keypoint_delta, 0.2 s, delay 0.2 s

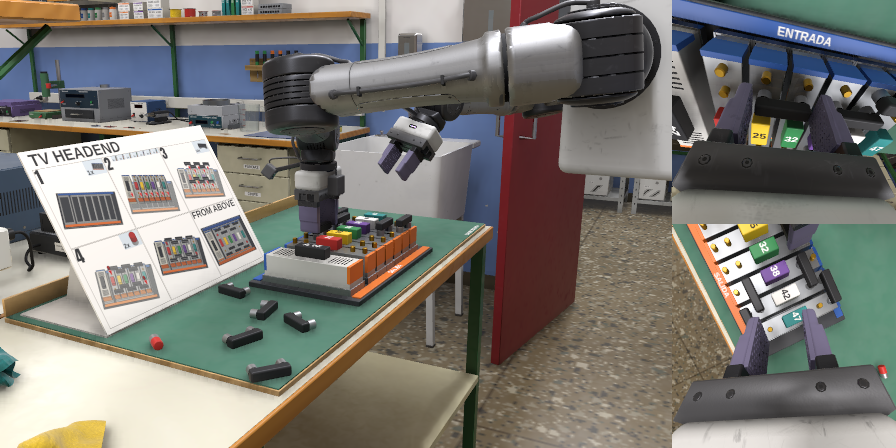R 117 228 1335, -57 74 -37, -69 -18 70, 37. L -34 316 1241, 0 100 0, 46 0 89, 60. Base. Camera 417, 0 25 97, 100 1 0

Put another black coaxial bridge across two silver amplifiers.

R500500500 L500495499504500508496500492 B500500500
